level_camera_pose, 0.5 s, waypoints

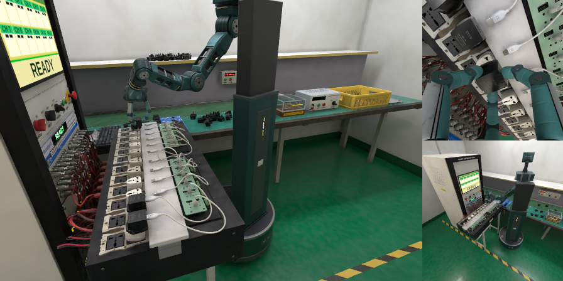R -342 329 966, -7 100 -2, 75 4 -66, 36, tips 0 -27 152, 21 12 151, -24 14 152. Base. Camera 540, -1 41 91, 100 2 0
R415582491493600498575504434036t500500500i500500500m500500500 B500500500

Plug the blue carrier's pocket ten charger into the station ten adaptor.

R413585493492600498575505434020t499523490i483490491m526477483
